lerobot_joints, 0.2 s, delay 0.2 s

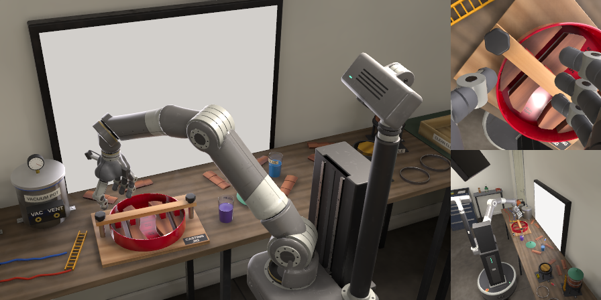R joints 43 33 -14 82 -14 69 69, 443 -529 178, 3 -15 -99, -81 -58 6, 65, tips 0 -45 176, 30 44 178, 0 44 179, -30 44 178. Torso joints 680. Base. Camera 677 948 1226, -34 -79 -51, -92 40 1
{"j1.pos": 42.7, "j2.pos": 32.7, "j3.pos": -14.4, "j4.pos": 81.7, "j5.pos": -14.1, "j6.pos": 68.8, "j7.pos": 68.8, "grip.pos": 43, "thumb_x.pos": 0.0, "thumb_y.pos": -44.7, "thumb_z.pos": 176.4, "index_x.pos": 30.3, "index_y.pos": 43.6, "index_z.pos": 178.3, "middle_x.pos": 0.0, "middle_y.pos": 43.6, "middle_z.pos": 178.7, "ring_x.pos": -30.3, "ring_y.pos": 43.8, "ring_z.pos": 178.3, "t1.pos": 680.5, "forward.pos": 0.0, "left.pos": 0.0, "turn_left.pos": 0.0}

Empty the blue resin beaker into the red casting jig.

{"j1.pos": 40.5, "j2.pos": 21.5, "j3.pos": -18.9, "j4.pos": 102.8, "j5.pos": -14.5, "j6.pos": 41.0, "j7.pos": 87.1, "grip.pos": 59, "thumb_x.pos": 0.0, "thumb_y.pos": -57.9, "thumb_z.pos": 176.0, "index_x.pos": 30.3, "index_y.pos": 55.9, "index_z.pos": 178.1, "middle_x.pos": 0.0, "middle_y.pos": 55.9, "middle_z.pos": 178.5, "ring_x.pos": -30.3, "ring_y.pos": 54.9, "ring_z.pos": 178.1, "t1.pos": 680.4, "forward.pos": 0.0, "left.pos": 0.0, "turn_left.pos": 0.0}
